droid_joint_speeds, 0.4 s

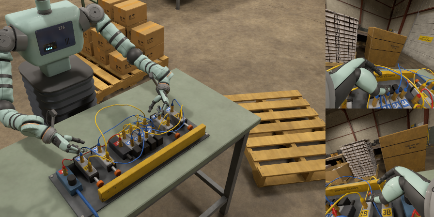R joints 31 26 -3 84 70 -57 58, 619 -201 169, 27 82 -51, 95 -31 1, 19, tips 13 17 105, 13 61 105, 5 37 63. L joints 43 26 -12 65 91 -57 38, 642 138 168, 4 -86 -51, -100 -4 -1, 19, tips 13 -17 104, 13 -61 105, 6 -37 63. Torso joints 351. Base. Camera 1435 -538 1036, -57 53 -63, 67 75 2

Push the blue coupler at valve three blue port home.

[-0.08, 0.03, 0.01, 0.14, 0.00, -0.05, 0.08, 0.70, 0.000, -0.014, 0.001, 0.000, 0.014, 0.000, 0.000, 0.000, 0.000, -0.10, 0.06, -0.01, 0.22, -0.04, -0.02, 0.15, 0.70, 0.000, 0.014, 0.000, 0.000, -0.016, 0.001, 0.000, 0.000, 0.000, 0.000, 0.000, 0.000, 0.000]
